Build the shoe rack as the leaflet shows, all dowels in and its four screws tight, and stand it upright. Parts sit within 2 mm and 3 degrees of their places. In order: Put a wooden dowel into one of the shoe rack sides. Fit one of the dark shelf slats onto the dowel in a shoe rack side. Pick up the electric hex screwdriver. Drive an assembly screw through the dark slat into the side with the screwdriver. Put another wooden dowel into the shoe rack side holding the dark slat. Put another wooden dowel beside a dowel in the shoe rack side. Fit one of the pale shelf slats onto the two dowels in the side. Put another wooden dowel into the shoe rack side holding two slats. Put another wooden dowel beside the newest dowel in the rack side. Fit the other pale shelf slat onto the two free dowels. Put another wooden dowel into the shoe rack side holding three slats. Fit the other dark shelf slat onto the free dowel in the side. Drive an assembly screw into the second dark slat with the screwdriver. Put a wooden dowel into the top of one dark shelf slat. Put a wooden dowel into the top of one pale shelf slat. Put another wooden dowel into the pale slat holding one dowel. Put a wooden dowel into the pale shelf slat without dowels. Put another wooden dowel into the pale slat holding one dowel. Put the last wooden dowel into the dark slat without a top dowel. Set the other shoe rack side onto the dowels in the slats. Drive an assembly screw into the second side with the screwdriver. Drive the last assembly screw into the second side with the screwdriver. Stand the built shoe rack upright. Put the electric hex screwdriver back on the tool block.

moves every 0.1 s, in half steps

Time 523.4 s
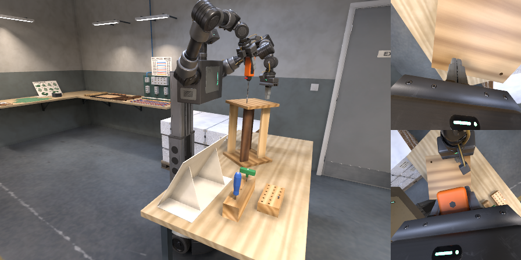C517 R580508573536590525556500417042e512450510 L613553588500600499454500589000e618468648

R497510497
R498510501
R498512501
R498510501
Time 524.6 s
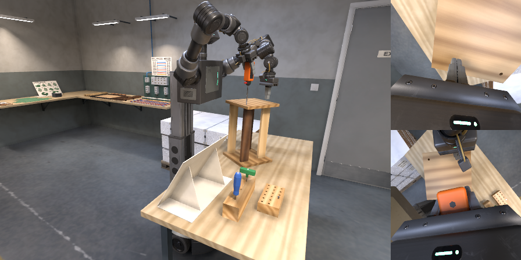C517 R580514573536590525556500417042e514453507 L613553588500600499454500589000e618468648

R500526500
R500528500
R502530499
R505532496502502504500
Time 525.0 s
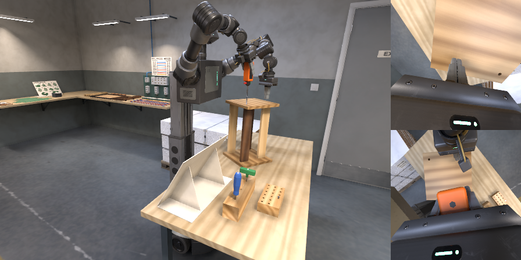C517 R579514573538589524556498417042e514453507 L612553588500600499454501589000e618468648

hold
R505534496
hold
R504534498
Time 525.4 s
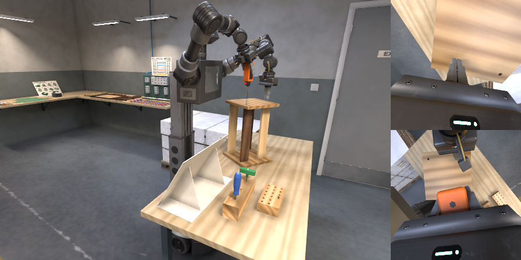C517 R579515573538590524556499417042e514454507 L612553588500600499454500589000e618468648

hold
R506534498
R506534498
hold
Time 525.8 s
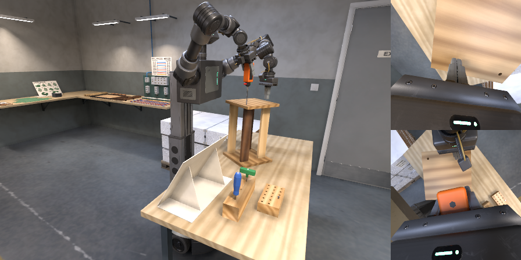C517 R579516573537590524556498417042e514454507 L612553588500600499454501589000e618468648

R504534498
hold
R504534498
R506534498
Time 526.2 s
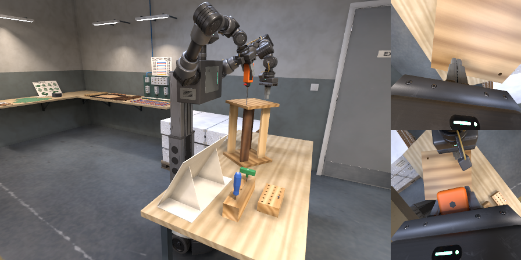C517 R579516573538590524557498418042e514454507 L612553588500600499454501589000e618468648

R506534498
R506534498
hold
R504534498
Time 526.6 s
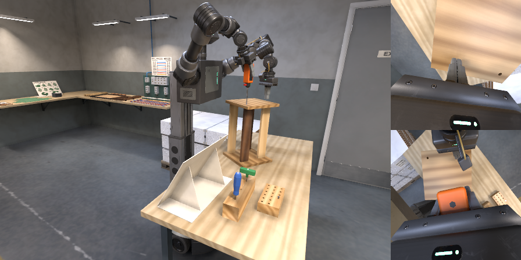C517 R579517573537590524557498418042e515455507 L612553588500600499454501589000e618468648

R504534498
R504534498e510510498 L504502498
R506534498e512510497
R506534498e514512497
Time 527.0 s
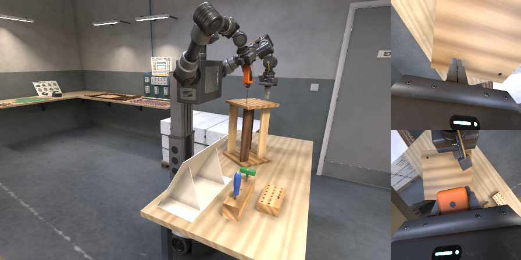C517 R579517573537590524557498418042e514454507 L612553588500600499454501589000e618468649

R506534498e516512496
R506534498e514514497
R506534498e516514496
R504534498e515514494
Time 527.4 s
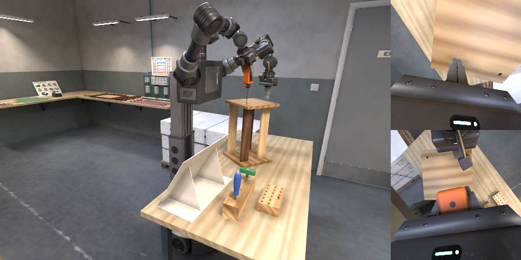C517 R579518573537590524557498418042e515455507 L612553588500600499454501589000e618468649

R504536498e515512494
hold
R506536498
hold
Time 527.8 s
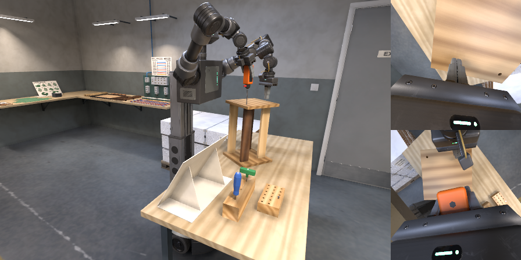C517 R579519573537590524558498418042e515455507 L612553588500600499454501589000e618468649

R506536498
R506536498
R506536498
R506536498
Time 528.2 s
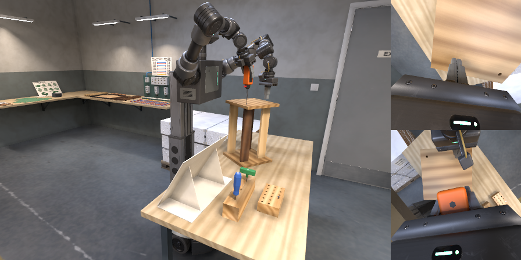C517 R579519573537590524558498418042e515455506 L612553588500600499454501589000e618468649

R506536498
R506536498
R506538498
hold
